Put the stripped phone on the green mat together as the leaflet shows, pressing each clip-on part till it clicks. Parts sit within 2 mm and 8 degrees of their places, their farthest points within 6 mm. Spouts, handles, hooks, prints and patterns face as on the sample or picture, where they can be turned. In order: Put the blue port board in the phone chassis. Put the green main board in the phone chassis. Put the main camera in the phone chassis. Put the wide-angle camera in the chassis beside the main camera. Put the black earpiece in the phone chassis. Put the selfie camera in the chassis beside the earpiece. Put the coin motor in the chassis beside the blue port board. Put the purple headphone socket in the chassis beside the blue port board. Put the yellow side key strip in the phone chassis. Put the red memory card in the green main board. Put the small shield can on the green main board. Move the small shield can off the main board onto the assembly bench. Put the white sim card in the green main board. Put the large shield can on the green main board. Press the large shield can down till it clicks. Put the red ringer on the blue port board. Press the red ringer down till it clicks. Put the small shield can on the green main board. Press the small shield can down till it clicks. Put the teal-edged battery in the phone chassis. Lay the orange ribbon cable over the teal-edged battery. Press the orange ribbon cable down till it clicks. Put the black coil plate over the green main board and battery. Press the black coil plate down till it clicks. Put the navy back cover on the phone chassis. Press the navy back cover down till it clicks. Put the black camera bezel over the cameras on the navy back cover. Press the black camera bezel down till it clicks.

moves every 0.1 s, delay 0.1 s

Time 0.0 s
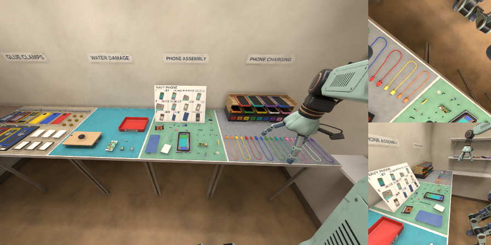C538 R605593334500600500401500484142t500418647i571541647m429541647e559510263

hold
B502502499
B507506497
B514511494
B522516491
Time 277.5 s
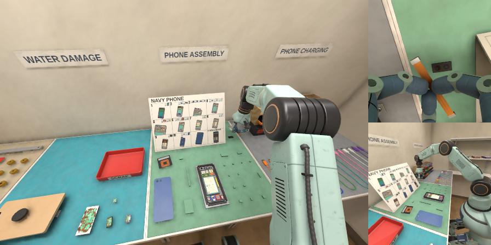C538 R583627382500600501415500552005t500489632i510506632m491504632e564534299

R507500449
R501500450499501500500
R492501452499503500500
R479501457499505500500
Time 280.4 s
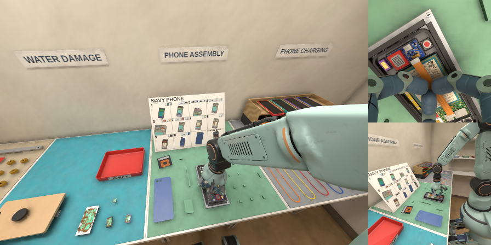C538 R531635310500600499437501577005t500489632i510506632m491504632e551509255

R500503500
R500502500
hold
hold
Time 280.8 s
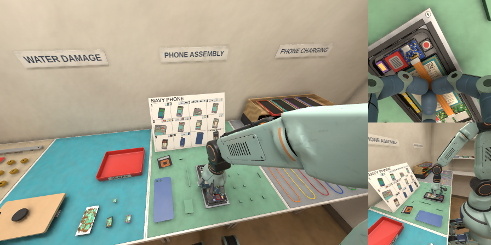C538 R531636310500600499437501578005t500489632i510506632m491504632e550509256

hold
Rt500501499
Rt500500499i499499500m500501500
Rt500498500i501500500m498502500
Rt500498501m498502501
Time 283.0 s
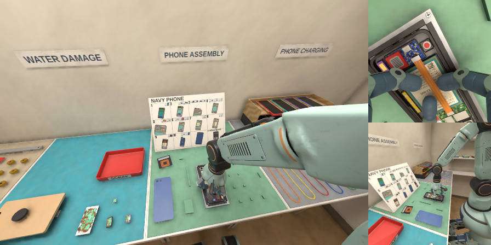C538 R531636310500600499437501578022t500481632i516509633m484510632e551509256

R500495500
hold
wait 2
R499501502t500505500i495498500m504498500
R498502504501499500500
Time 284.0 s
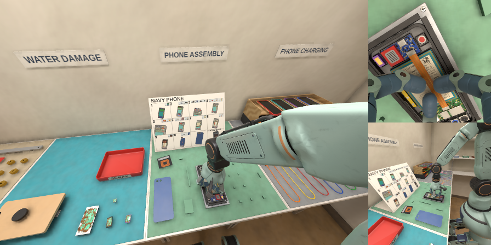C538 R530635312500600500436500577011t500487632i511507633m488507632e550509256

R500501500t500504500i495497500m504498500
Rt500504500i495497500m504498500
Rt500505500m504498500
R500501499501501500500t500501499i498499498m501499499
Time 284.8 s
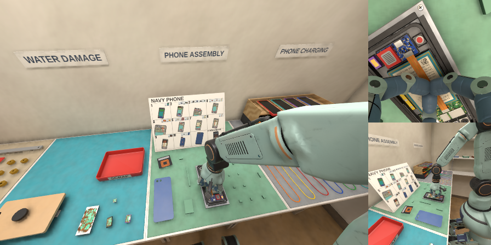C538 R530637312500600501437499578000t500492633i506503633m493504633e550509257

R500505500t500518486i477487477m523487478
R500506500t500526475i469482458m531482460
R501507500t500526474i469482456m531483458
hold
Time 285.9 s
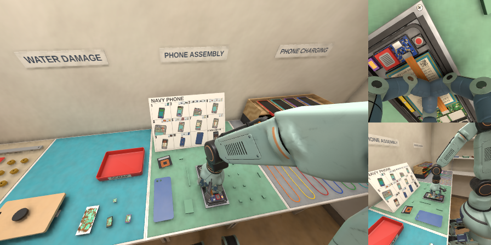C538 R530637313500600501437499578000t500495631i505503632m494503631e550509258

hold
hold
R501502500
R501493501
R500487501
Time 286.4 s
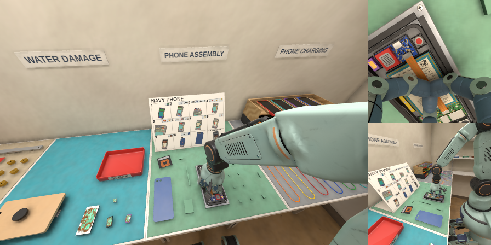C538 R530637312500600501437499578000t500495631i505503632m494503632e550509257

R500486499
R500491499m530482458
hold
hold
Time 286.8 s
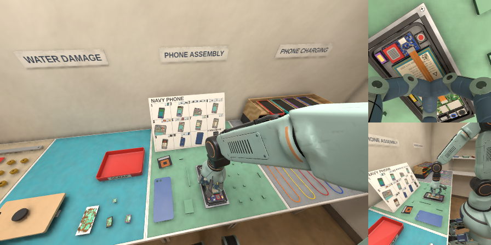C538 R530632312500600501437499578000t500495632i505503632m494503632e551508254

hold
R500495500t500524474m530483458
R500490500t500521477i471484462m528485464
R500492500t500518481i474486469m525487470
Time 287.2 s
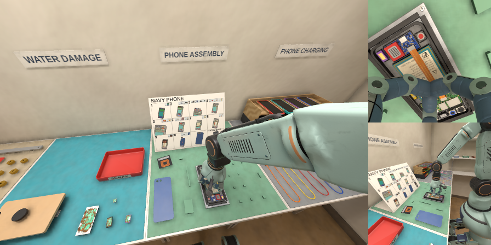C538 R530630312500600500437499578000t500495631i505503632m494503632e552508252

Rt500514485i478488475m521489476
Rt500511489i482491481m517491482
Rt500507492i486494487m513494488
Rt500505495i491497492m509497492
Rt500496503i497501501m502502501
Rt500473516i521515517m479515517
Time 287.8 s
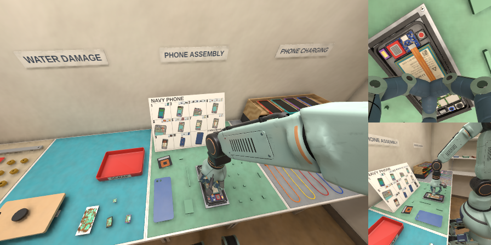C538 R530629312500600501437499578000t500494631i505503631m494503631e552508251

Rt500444520i548530521m452530521
Rt500432511i562536512m446532514
Rt500450501i543524502m455525501
Rt500473495i527514493m472515494
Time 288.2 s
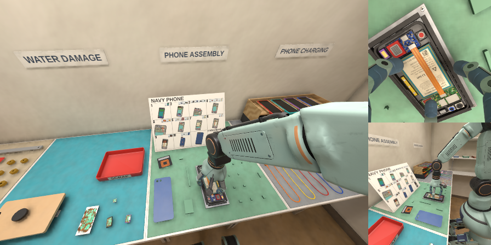C538 R530629312500600500437499578094t500443651i546529653m455528653e552508251

Rm486507495
Ri506503497
R499500501t500506500i497498499m504497499
R494500503500497500500t500513500i490494500m510493500
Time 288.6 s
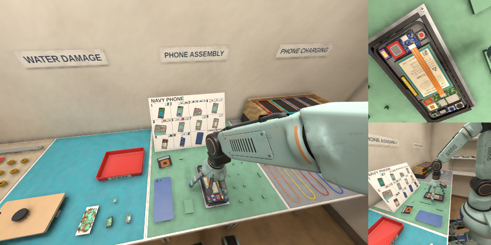C538 R530629312500600500437499578142t500416647i571543647m429542647e552508251

R489499506500493500500i491494499
R483499510500489500500t500510499i493495499m508495499
R477500514500485500500t500506499i493495499m508495499
R473501516500482500500t500506500i491494500m509495500
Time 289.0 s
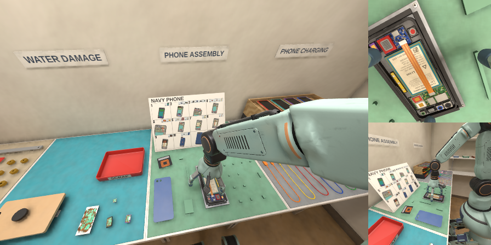C538 R524629316500600500428500569122t500431647i560535647m441534647e550509257

R471500516500481500500t500506500i490494500m510494500
R471500516500481500500t500507500i490494500m510494500
R471500517500481501500t500507500i490494500m510494500
R472500517500481501500t500507500i490494500m510494500
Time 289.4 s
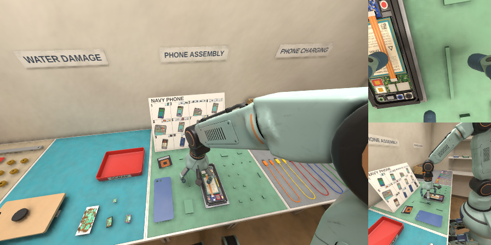C538 R511629323500600500411500546099t500439647i548528647m452528647e545512265

R471500517500481501500t500508500i490494500m509495500
R471500516500481500500t500508500i496497500m504497500
R471501516500481500500t500509500i496498500m504498500
R471501516500481501500t500508500i498499500
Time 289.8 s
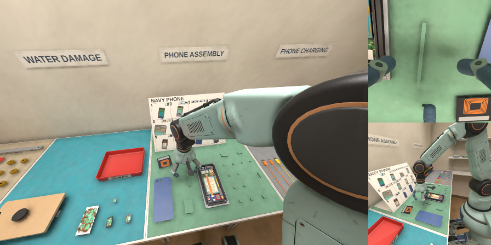C538 R500629329500600500402500522079t500447647i539523647m461523647e540515271

R471500517500481501500t500504500i492495499m508495499
R471500517500482501500t500520496i472484491m527484491
R471501517500481501500t500507499i492495498m508495498
R473502515500482500500t500499500i507504501m492504501
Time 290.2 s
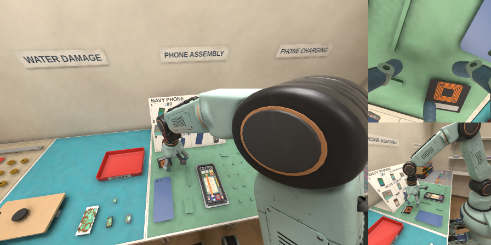C538 R488629336500600499400500493058t500458646i530517645m471517645e533520278

R476503514501484500500t500492502
R482506510501488501500
R489508506500493501500i505503501m496503501
R496505503
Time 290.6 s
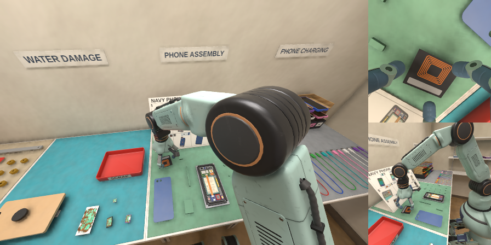C538 R477631342500600500405500469066t500458646i535520646m464520646e526526284

hold
hold
R500500500
hold
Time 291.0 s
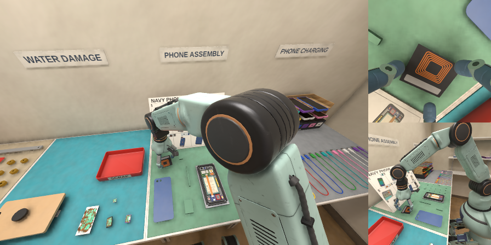C538 R476632343499600499405499467069t500457647i537521647m463521647e525527285

R499501499500499500500
R499502498
R500504498501499500500
R500505499
R500505500
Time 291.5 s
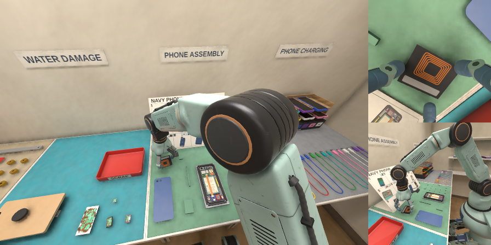C538 R476633342499600500406499466069t500457647i537521647m463521647e525527285

R500505500
R500504500
R500503500
hold
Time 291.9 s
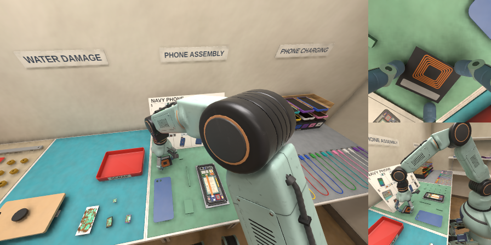C538 R476635342500600500406500466069t500457647i537521647m463521647e525528285

hold
hold
Rt500505500i496497500m504497500
hold
Rt500505500i495497500m504497500
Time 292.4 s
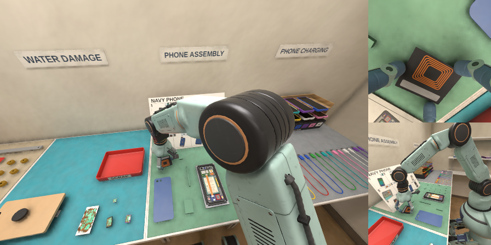C538 R476635342499600500406500466066t500460647i536520647m465520647e524528285

Rt500505500i495498500m505498500
Rt500505500i495498500m505498500
Rt500501500i498500500m502500500
Rt500503499i494497498m506497498
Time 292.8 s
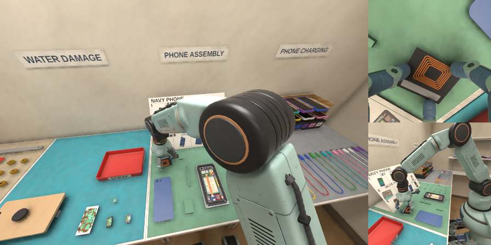C538 R476635342499600500406500466056t500466646i532518647m467518647e525528285

Rt500504499i492496498m508496498
hold
Ri492497498
Rt500503499
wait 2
R500499500
R500497500
R500494500
R500492500
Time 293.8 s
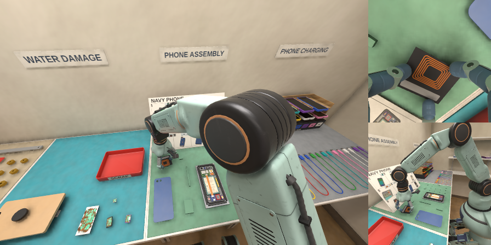C538 R476634342500600500406500466056t500466646i532517647m468517647e525527285

R504489498
R510487496500501500500
R520490493500502500500
R528494490499503500500
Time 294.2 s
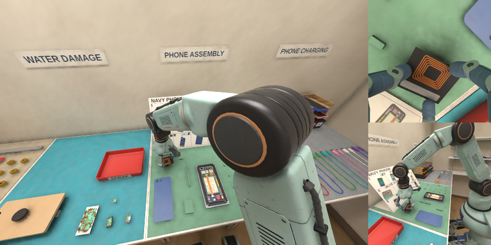C538 R480629341499600501405500467056t500466646i532517647m468517647e529524282

R532497488499503500500
R532499488500503500500
R532500488500504500500
R531500489500504500500
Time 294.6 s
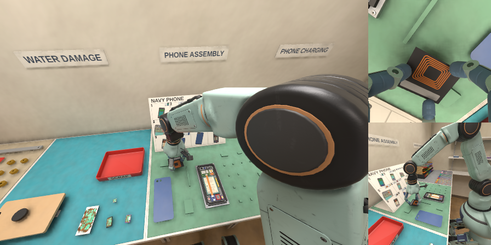C538 R494629336499600500404499472056t500466646i532517647m468517647e536518276

R532500489500503499500
R532500489500503499500
R532500488499503499500
R532500488499503500500
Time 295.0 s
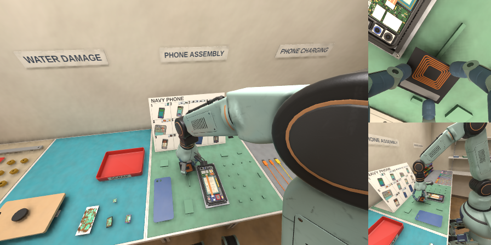C538 R508629331499600500403499477056t500466646i532517647m468517647e543514269

R532500488500503500500
R531500488500503499500
R531501489500503499500
R531501489499503499500
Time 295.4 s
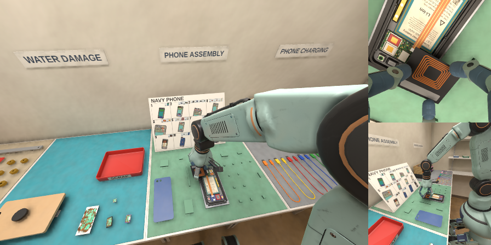C538 R522629326499600500402499482056t500466646i532517647m468517647e548511263

R525503491499503499500
R518505494500502500500
R509504497
R503502499500500499500
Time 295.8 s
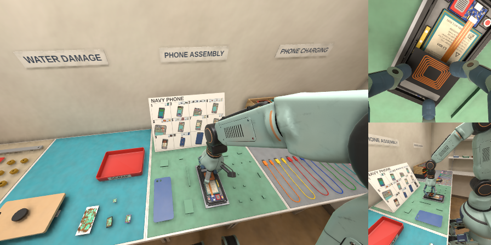C538 R531630322499600500401499484056t500466646i532517647m468517647e550510260

R500500500
hold
hold
hold
hold
